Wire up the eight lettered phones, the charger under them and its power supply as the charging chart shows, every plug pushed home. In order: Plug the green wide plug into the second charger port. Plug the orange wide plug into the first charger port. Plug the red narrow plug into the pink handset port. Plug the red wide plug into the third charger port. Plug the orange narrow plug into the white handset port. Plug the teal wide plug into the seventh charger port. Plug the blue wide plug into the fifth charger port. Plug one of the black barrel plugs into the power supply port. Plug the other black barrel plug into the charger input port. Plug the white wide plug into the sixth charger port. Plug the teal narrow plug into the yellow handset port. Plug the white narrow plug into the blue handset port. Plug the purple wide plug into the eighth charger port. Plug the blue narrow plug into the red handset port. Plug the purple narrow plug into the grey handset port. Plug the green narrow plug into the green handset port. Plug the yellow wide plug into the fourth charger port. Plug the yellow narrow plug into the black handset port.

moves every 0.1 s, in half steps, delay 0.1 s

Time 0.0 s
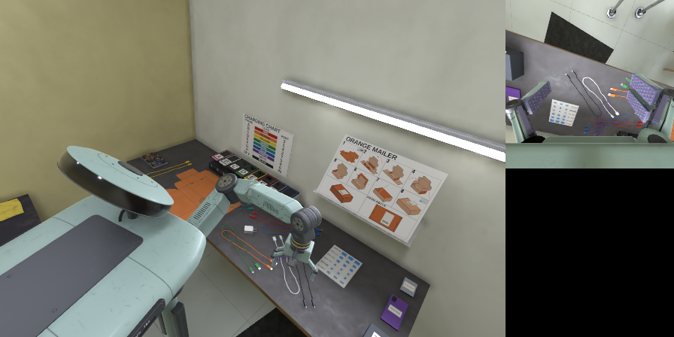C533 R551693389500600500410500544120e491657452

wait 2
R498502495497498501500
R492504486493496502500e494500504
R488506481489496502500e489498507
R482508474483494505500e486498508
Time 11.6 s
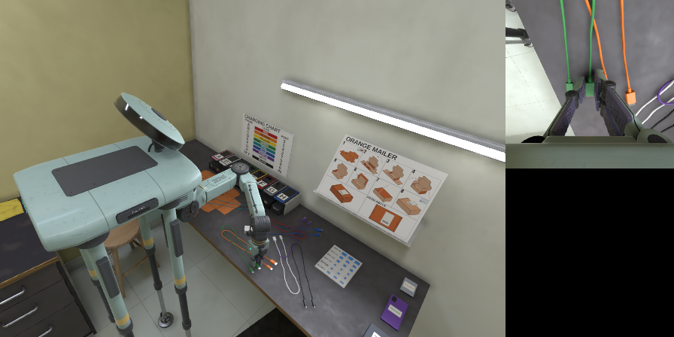C533 R525754444500600500583500556015e498689531

R480438542500496500500
R468438569500492500500
R458444591502488501500
R452448602501488503500e379480562
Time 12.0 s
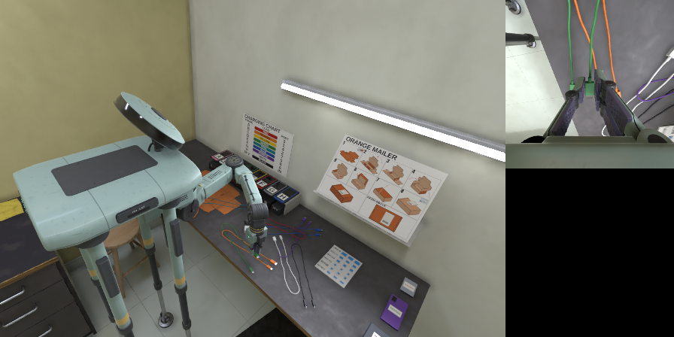C533 R520741455501600500580499560015e482684541

R452448602501488503500
R453448604501488503500
R453448604501488503500e365490532
R451448604501488503500e355466517
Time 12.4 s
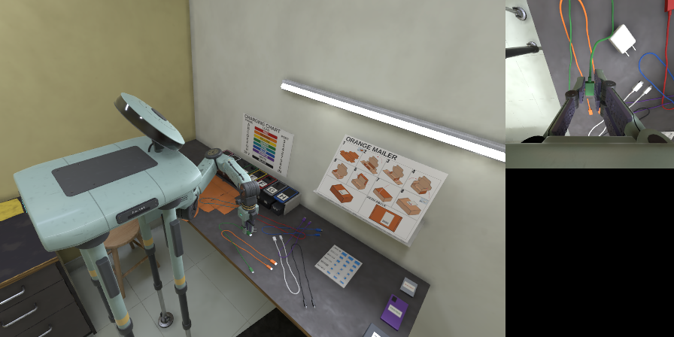C533 R510730478501600500575500567015e453682551

R451448604502488501500e347444499
R453446604502488501500e354450487
R454446602500488500500e369460473
R455442601500488500500e376464467
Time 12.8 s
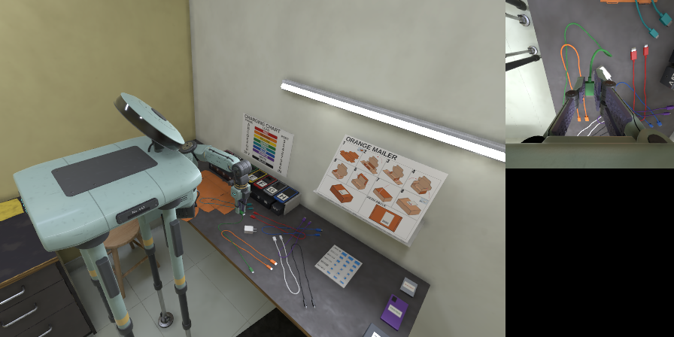C533 R499718500501600500568499573015e421672549

R457434595499484496500e385452454
R467416573501480485500e400462453
R479394552501476473500e418480457
R490382526503472463500e437490462
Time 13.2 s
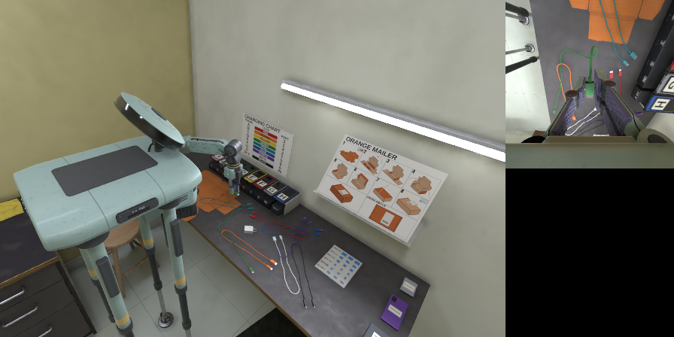C533 R491701518510600500558494582015e399665539

R501380509502468460500e450488467
R506374502501466456500e455486466
R504374499500466453500e459486466
R504374499497466450500
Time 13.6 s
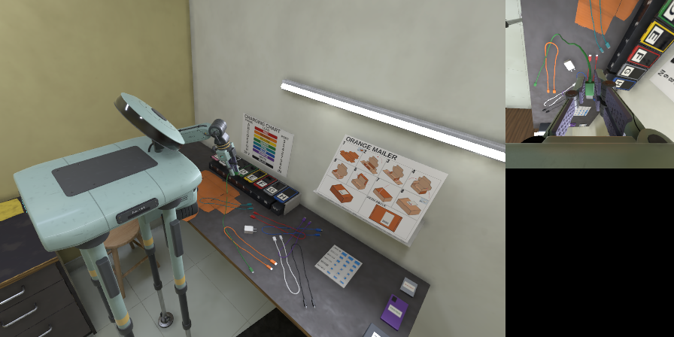C533 R491674521539592508533479592015e389662531

R506370500493466444500e474510484
R506372502492468442500
R506372502490468439500
R504372501490472441500e474502478
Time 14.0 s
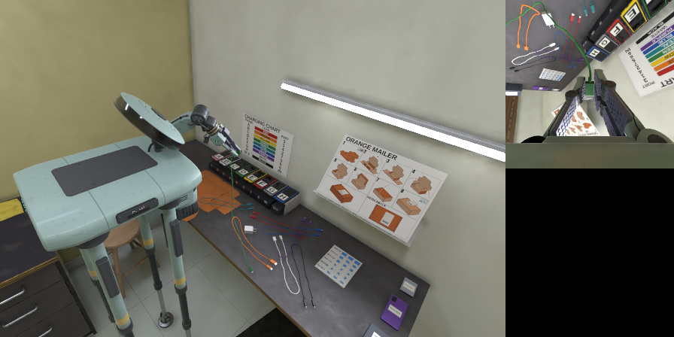C533 R491646521569570518499477597015e383663527

R504372501490476445500e479492477
R504370501491484450500e493484485
R503372499491490454500e503482492
R502372501492496459500e511480500
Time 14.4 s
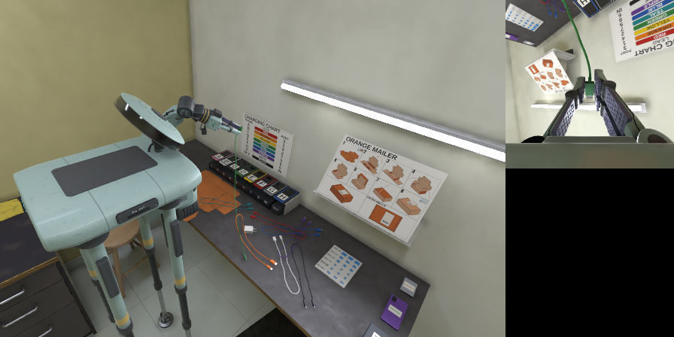C533 R492618521587542526477489597015e381659523

R502374501493500461500e516478504
R499392502497500467500e514482503
R496414505500500472500e509486499
R490438509501496481500
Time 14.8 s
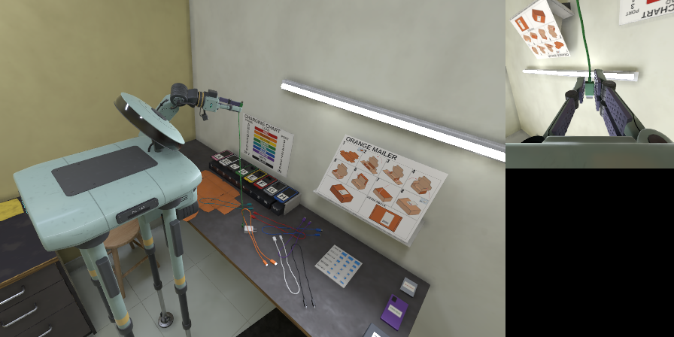C533 R492593521595519526474499597015e383654523

R482466515502492490500
R472484519500488494500
R461494524499484496500
R452500525501480498500
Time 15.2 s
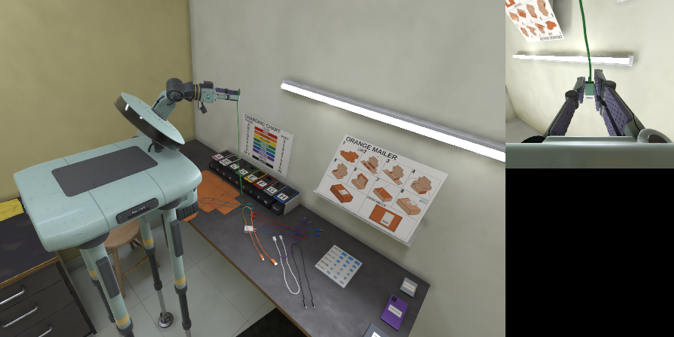C533 R487587525594512532467500595015e380654520

R444500526500476500500e464504464
R435500532499472502500e460500453
R427500537499468502500e458502451
R417500540500464500500e460504447
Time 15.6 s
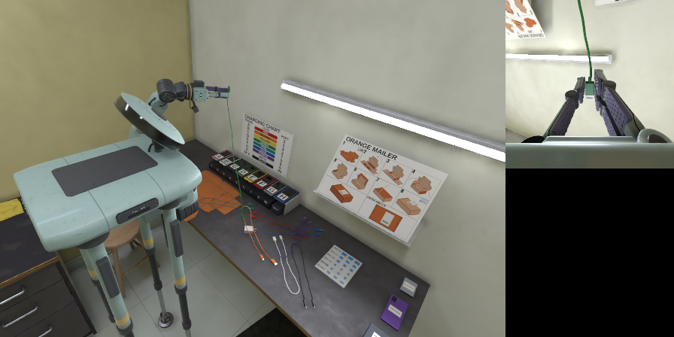C533 R474587531586512550450500587015e372655511

R408502543500460500500e461506443
R399500548501458503500e463506439
R394498551501458503500e466504441
R392500550500458500500e469506444
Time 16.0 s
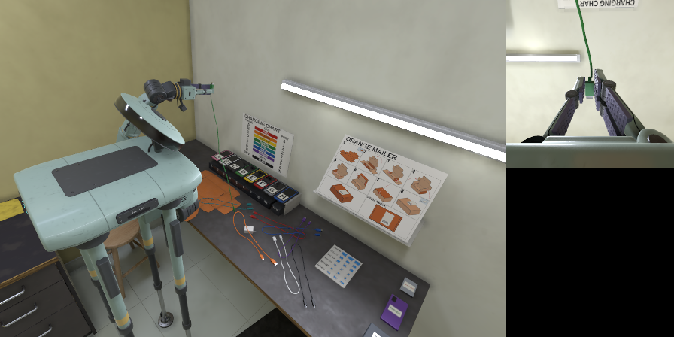C533 R453587541568512573427499568015e364657499

R398500546500462500500e475508452
R406500540500466500500e481506459
R412500538500470500500e489510483
R422500533500476500500e497514508
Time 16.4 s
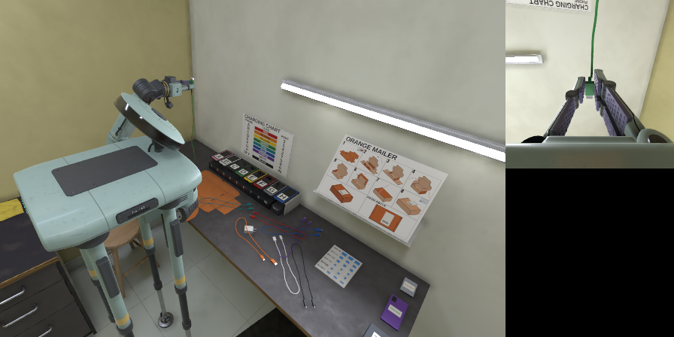C533 R431587551546512588411499546015e360659491

R431500530500480500500
R442500526500484500500
R447500523500486500500
R458500521500490500500
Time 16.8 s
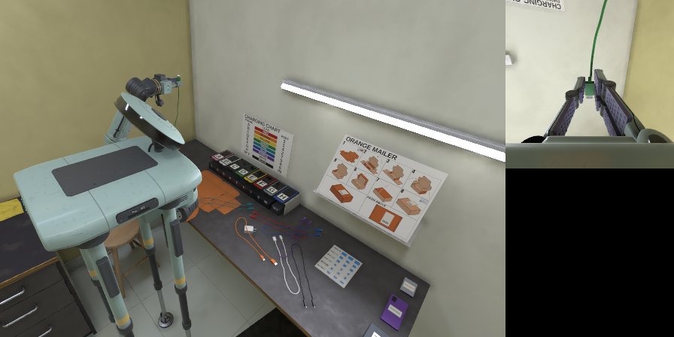C533 R416587557533512594406500533015e359662491

R469500516500492500500
R474500512500494500500
R483500506500496500500e502504507
R492500504
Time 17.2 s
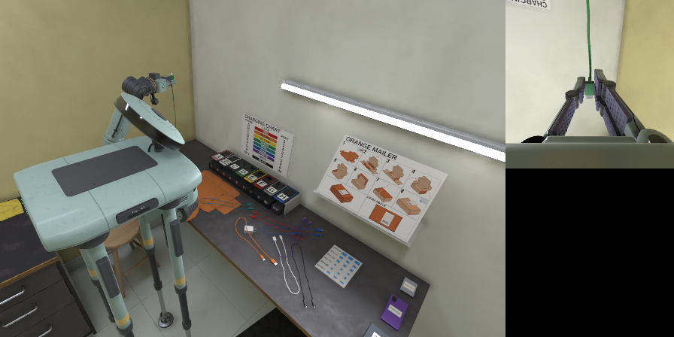C533 R409587560528512595404500528015e359663492

R499500502
hold
hold
hold
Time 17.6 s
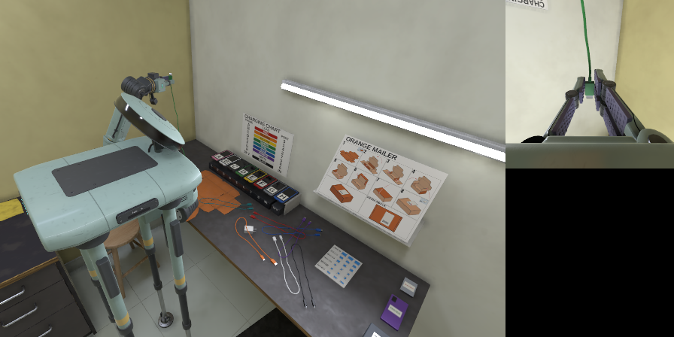C533 R409587560528512595404500528015e359663492

hold
hold
hold
hold
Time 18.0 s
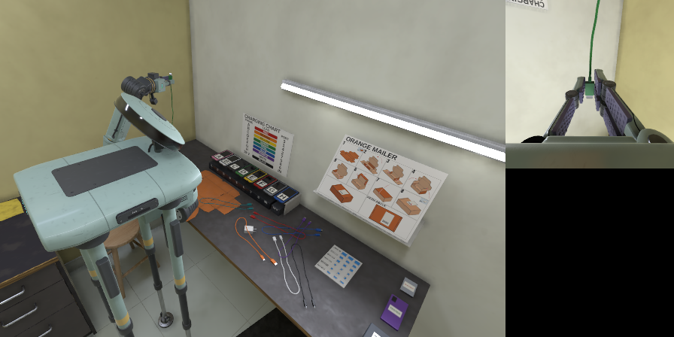C533 R409587560528512595404500528015e359663492

hold
hold
hold
hold
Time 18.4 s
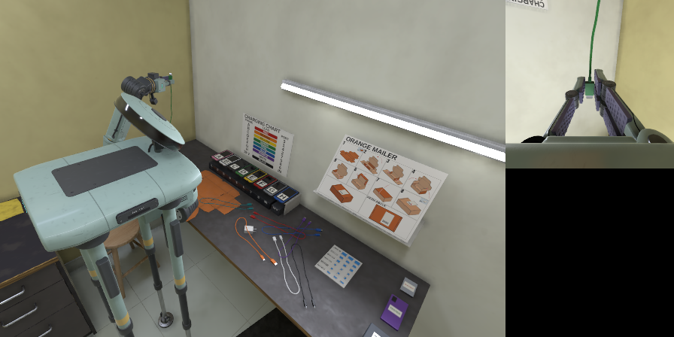C533 R409587560528512595404500528015e359663492

hold
hold
R501512503498500499500
R504530508496502501500
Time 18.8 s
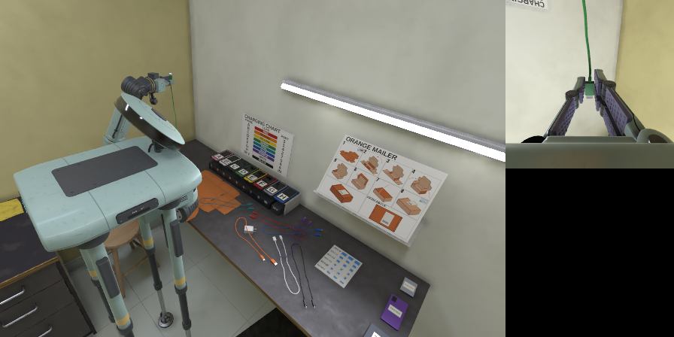C533 R409587560528512595404500528015e359663492

R510558514493504502500
R514584520490506503500e488554510
R516602525485508505500e488558509
R519612528478508507500e493552512
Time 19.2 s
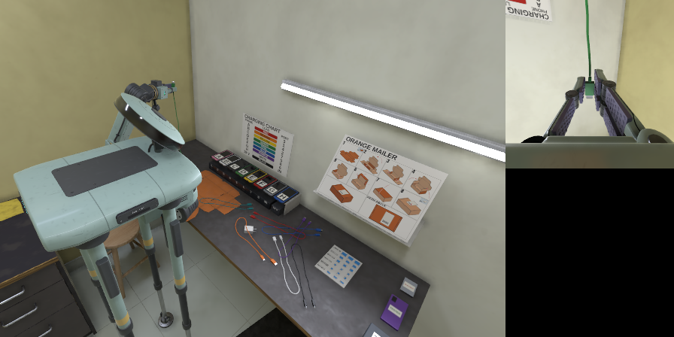C533 R411602564530518594405500531015e356674494

R527614536470510512500e500532517
R532616541462512518500e507510522
R533614544456512522500e513494528
R532614546455514524500e518484532
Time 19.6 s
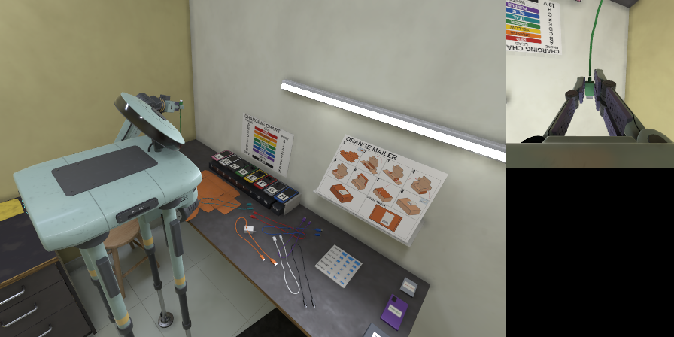C533 R417627572534543584408498539015e357679499

R532612546456514527500
R533610544456514527500
R535610545456516527500e524468532
R533610544458516527500e526462529
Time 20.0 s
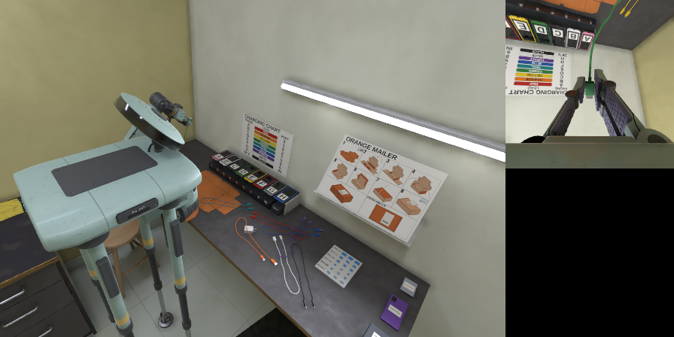C533 R425652582531574560413496550015e363674508

R530606541461514526500e531456531
R531610543459514525500e542460543
R528608544461512526500e551476557
R531610543465512526500e556476557
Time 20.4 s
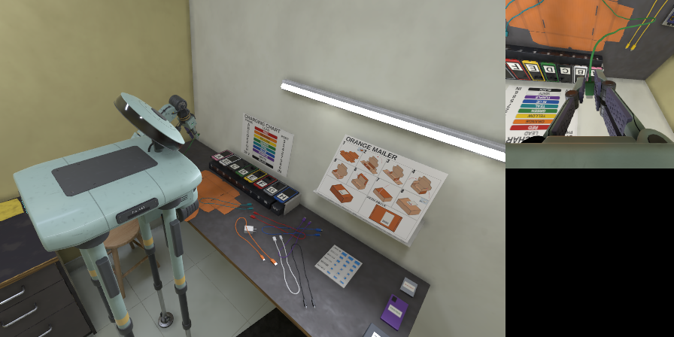C533 R431676592519593530420497561015e372667517

R528612540473508520500e545492546
R523612536482506515500e537518545
R522616534486504510500e527542542
R521618531491504507500e521548535
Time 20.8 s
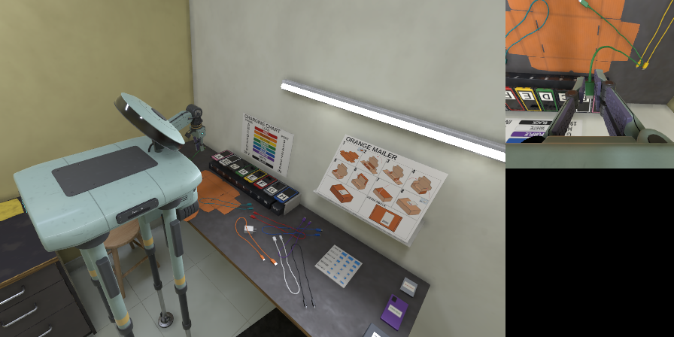C533 R437700600507599510425499566015e381670528

R519616530493504506500e521548531
R519614530494504504500e524552532
R521618531494502504500e527554531
R519614528494502504500e528552527
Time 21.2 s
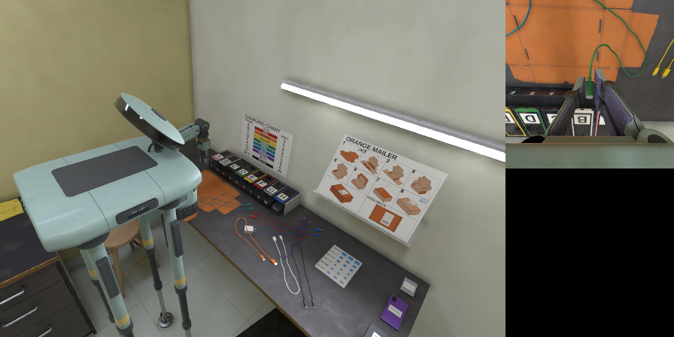C533 R441726607503600503427500568015e386681535

R514610520496502505500e523552523
R510594514e514546514
R513566516e515532512
R518538520
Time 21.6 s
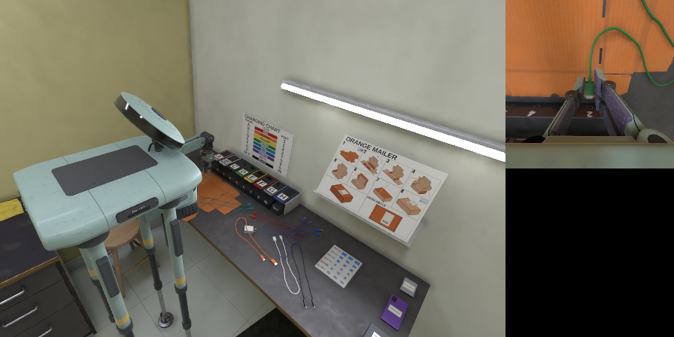C533 R444749611500600499428500569015e391691539

R518516520
R514506514500500500500
R509500510
R506500507
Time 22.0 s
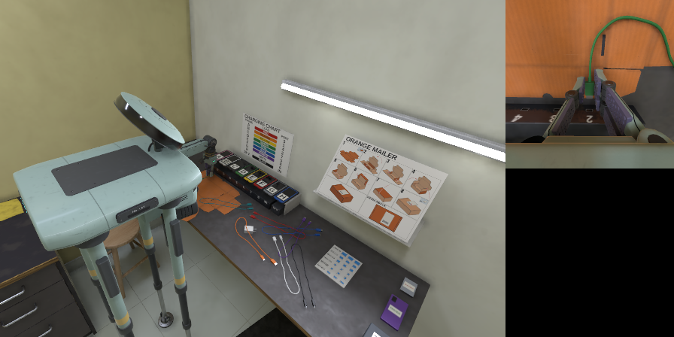C533 R448752615500600500428500569015e395692542

hold
hold
hold
R506498507
R512498513
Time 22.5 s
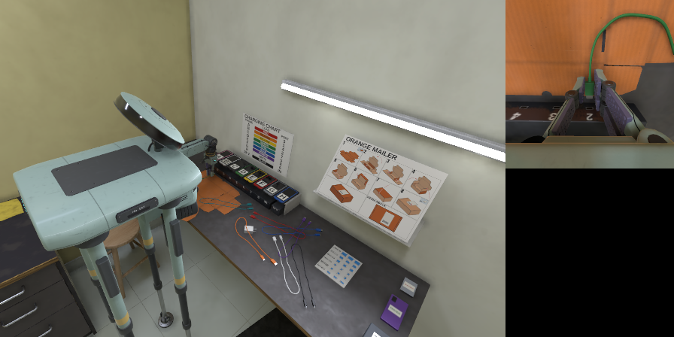C533 R448752615500600500428500569015e396692542

R515498516
R517498517
R516496514
R512498513
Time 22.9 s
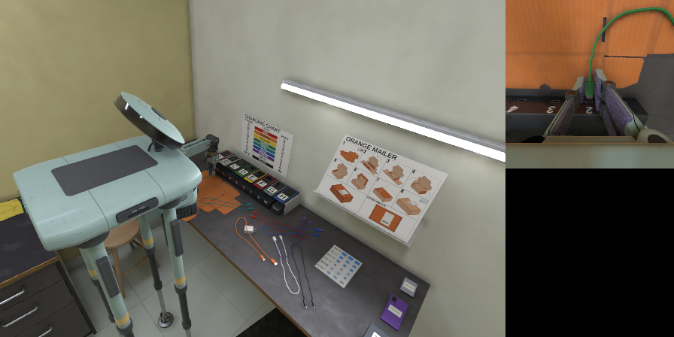C533 R452752619500600500428500569015e401692545

R510500512
R511500510503502499500
hold
hold
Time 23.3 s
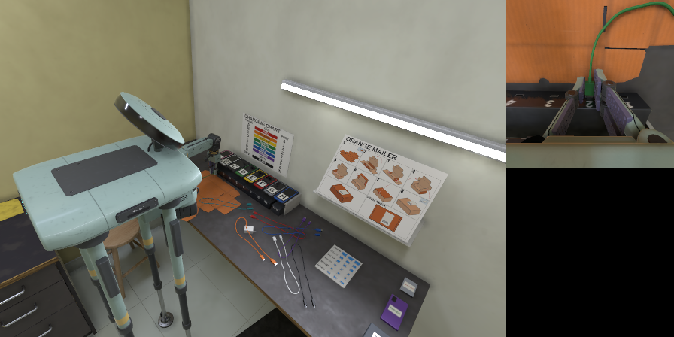C533 R453752621499600499428500569015e404692546

R509500510
R512500513
R512500513
R514500514
